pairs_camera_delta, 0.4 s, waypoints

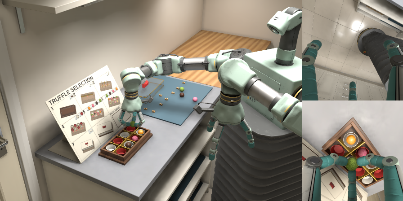R -84 112 1508, 1 87 50, -15 50 -86, 22, tips 0 -20 132, 16 9 132, -16 8 132. L 228 130 1029, 0 87 50, -40 -46 80, 142, tips 0 82 147, 71 -41 147, -71 -41 147. Base. Camera 1786, 0 -87 -50

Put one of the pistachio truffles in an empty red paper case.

R: position x=-37 y=+63 z=-86 rotation rx=-0.1 ry=+3.4 rz=+2.4 grip=-15 thumb thumb_x=+0 thumb_y=+5 thumb_z=-3 index index_x=-5 index_y=-4 index_z=-3 middle middle_x=+5 middle_y=-4 middle_z=-3 | L: position x=+0 y=+0 z=+0 rotation rx=+0.1 ry=+0.0 rz=+0.0 | base forward=+0 left=+0 turn_left=+0.0
